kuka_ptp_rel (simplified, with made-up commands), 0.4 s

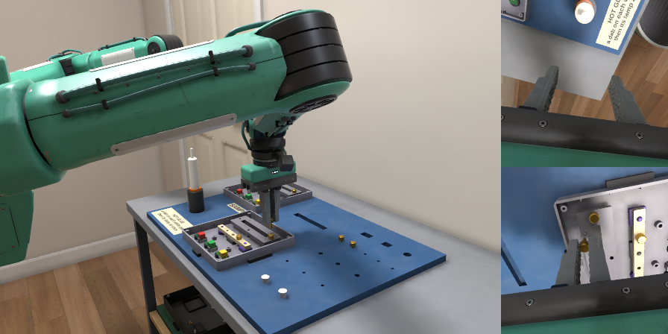R joints 103 21 -115 95 -79 69 -22, 587 -56 72, 0 -1 -100, -100 -3 0, 11. L joints 100 58 -87 118 100 -97 -20, 497 270 221, 0 -1 -100, -99 -17 0, 60. Torso joints 577. Base. Camera 156 -785 438, 45 85 -28, 87 -48 -5

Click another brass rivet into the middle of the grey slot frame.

R: PTP_REL {A1 0.18, A2 -3.83, A3 -0.42, A4 2.37, A5 -0.48, A6 -1.61, A7 5.99}
R: GRIP(0.0)
L: PTP_REL {A1 -0.06, A2 -0.06, A3 -0.05, A4 0.01, A5 -0.08, A6 0.06, A7 0.06}
SET_torso({t1 0.8})
